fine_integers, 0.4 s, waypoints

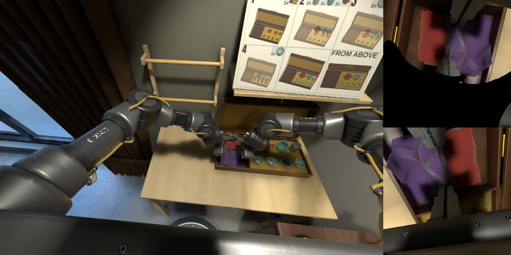R 519 -227 84, 26 2 -96, 96 -2 26, 3. L 523 -142 85, 23 -43 -88, -97 2 -26, 2. Base. Head 5 52. Camera 125 6 758, 62 5 -78, 8 -100 0
51917,-22660,8371,21033,20714,3006,272,52254,-14154,8515,19897,-21442,7293,190,0,0,0,787,8991

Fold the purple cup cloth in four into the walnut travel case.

54636,-22761,7399,20841,20544,3165,447,54955,-14245,7590,19921,-21585,7530,402,11,-1,0,777,8982
